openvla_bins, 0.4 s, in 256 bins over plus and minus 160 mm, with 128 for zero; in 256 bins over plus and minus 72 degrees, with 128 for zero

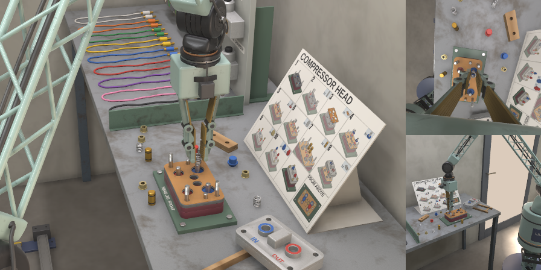R -12 38 1573, -3 86 50, 96 -13 27, 18. Base. Camera 930, 3 -86 -50

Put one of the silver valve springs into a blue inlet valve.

128 134 132 128 128 128 23 128 128 128
